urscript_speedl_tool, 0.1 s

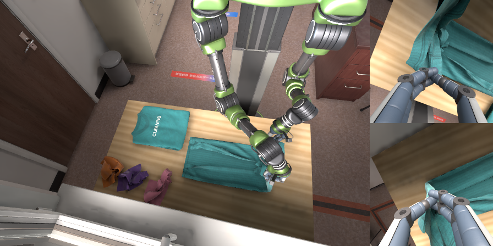R 288 1030 200, -4 98 -18, -86 6 50, 0, tips 0 3 142, 12 3 144, -12 0 144. L 330 1030 392, -4 99 -17, -99 -7 -16, 0, tips 0 6 142, 12 4 143, -12 0 146. Base. Camera 2022, -10 89 44, 99 11 0

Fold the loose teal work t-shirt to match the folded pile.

speedl(in_tool([-0.001, -0.003, 0.000, 0.00, 0.00, 0.00]), a=5) # right
rq_move(255) # right
set_thumb([0.000, 0.000, 0.000]) # right
set_index([0.000, 0.000, 0.000]) # right
set_middle([0.000, 0.000, 0.000]) # right
speedl(in_tool([0.000, 0.000, 0.000, 0.00, 0.00, 0.00]), a=5) # left
rq_move(255) # left
set_thumb([0.000, 0.000, 0.000]) # left
set_index([0.000, 0.000, 0.000]) # left
set_middle([0.000, 0.000, 0.000]) # left
set_base([-0.007, -0.272, -0.01])
